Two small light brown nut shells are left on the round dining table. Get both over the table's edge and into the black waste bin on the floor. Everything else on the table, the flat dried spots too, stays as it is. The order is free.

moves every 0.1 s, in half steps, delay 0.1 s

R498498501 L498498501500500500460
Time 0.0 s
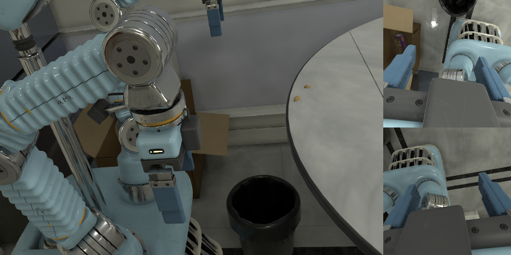C534 R474599354500600500488500401094e406578371 L497599506500600500488500401094e427579515

L508502491499498498460
L525506478501496496460
L547516461500492492460
L566524448498488488464
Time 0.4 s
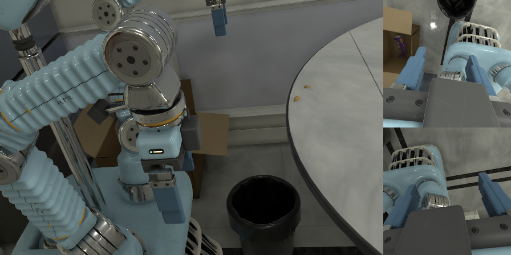C534 R474599354500600500488500401094e406578371 L502601502503600500491500400050e431579515

L577530439500486485500
L582532433500484485500
L580532434500484485500
L581534436499486484500
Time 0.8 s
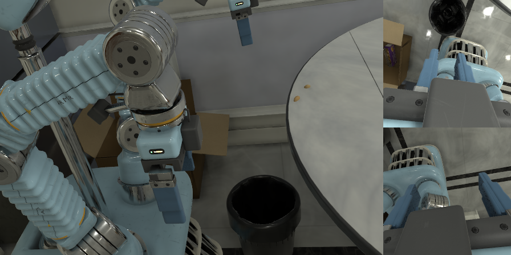C534 R474599354500600500488500401094e406578371 L518608489511599501502501400028e444582516

L579538436500486481500
L577540437500486481500
L577542437500486481500
L577544439499486482500
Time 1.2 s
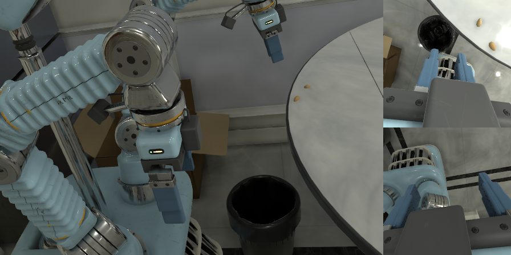C534 R474599354500600500488500401094e406578371 L534616476523597504512501401028e457585514

L569542445501488483500
L555536456502490485500
L541526469501492489500
L527518479500494492500
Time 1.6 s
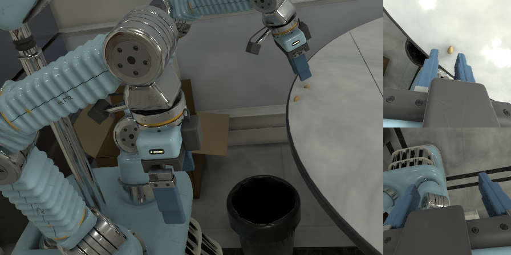C534 R474599354500600500488500401094e406578371 L546624467531595507519501402028e466588509

L515508489
hold
L500498500499500498500
hold
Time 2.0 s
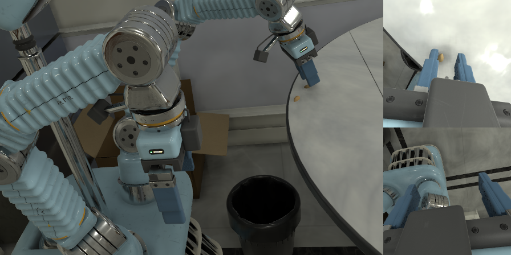C534 R474599354500600500488500401094e406578371 L548626465533594507521500402028e467589508

hold
L501502504500502500500
L505508511500508500500
L506512513500510500500
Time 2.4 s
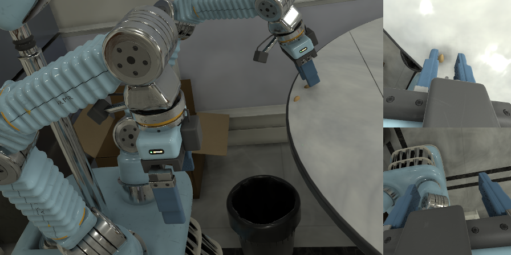C534 R474599354500600500488500401094e406578371 L549627466534594506519500402028e467589509

L504516511500508500500
L502514506
L501510502
L500506500
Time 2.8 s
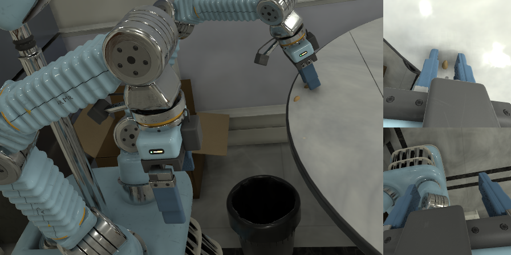C534 R474599354500600500488500401094e406578371 L550630467534594505515500401028e466589511

L499504502
L499502502
hold
L499502502500500500500
hold
L499502502500500500480
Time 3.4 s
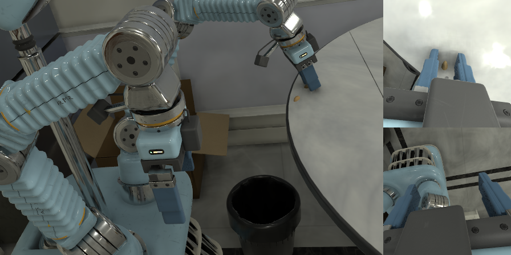C534 R474599354500600500488500401094e406578371 L550630467534594505515500401028e466589511

hold
hold
hold
hold
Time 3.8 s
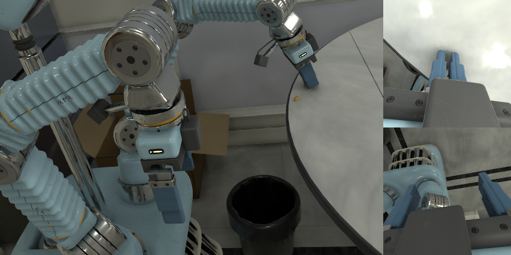C534 R474599354500600500488500401094e406578371 L550630468534594505515500401009e466589511

hold
L496494499
L492482500e499502504
L478462505
R498496501 L467450508
L460450506
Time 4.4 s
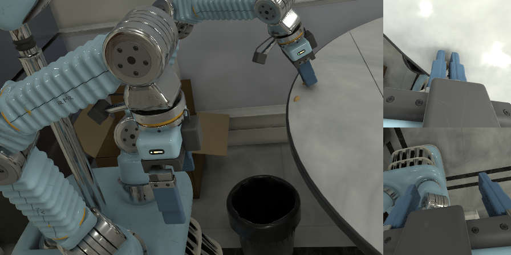C534 R474599354500600500488500401094e406578371 L547626468534594505515500401009e464588512

L462462507
L476480505
hold
L498498501
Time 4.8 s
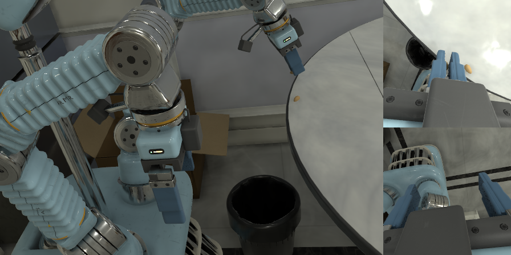C534 R474599354500600500488500401094e406578371 L541620469534594505515500401009e459586512

hold
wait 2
L498496501
L498494501
hold
